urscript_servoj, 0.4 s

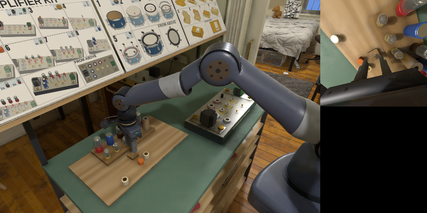R joints -37 67 46 0 68 125, 552 376 68, -1 -1 -100, 100 4 -1, 33. Torso joints 542. Base. Camera -27 611 647, 71 -46 -54, -56 -83 -2
servoj([-0.6541, 1.1614, 0.8036, -0.0065, 1.1899, 2.1896])
rq_move(178)
set_torso([0.542])
set_base([0.000, 0.000, 0.0000])

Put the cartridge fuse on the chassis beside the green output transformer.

servoj([-0.6506, 1.1576, 0.8109, -0.0045, 1.1823, 2.1859])
